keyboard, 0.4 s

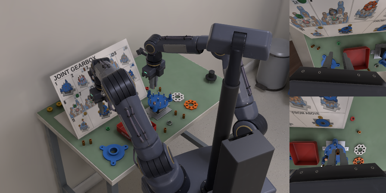R 38 1155 1401, 0 100 1, 64 0 77, 11. L -167 1150 1235, 0 100 0, 84 -1 55, 30. Base. Camera 1282, 0 66 75, 100 0 0

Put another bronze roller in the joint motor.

R> d1 f10 s4 q1 x11
